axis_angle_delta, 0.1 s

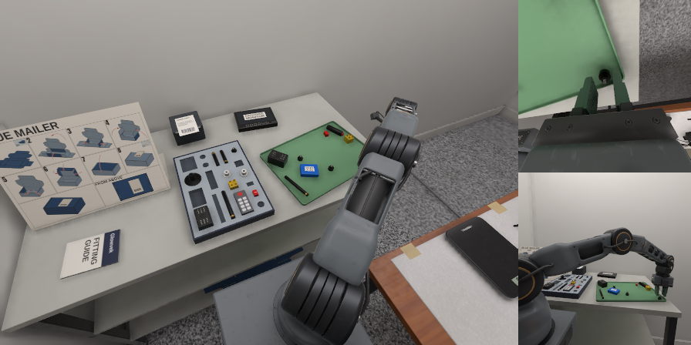R 427 -503 44, 0 0 -100, -5 -100 0, 27. Base. Head -21 50. Camera 11 138 672, 60 -23 -77, -36 -93 0

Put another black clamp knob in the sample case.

position: 0.0 0.0 -1.3
base: 0.0 0.0 0.0
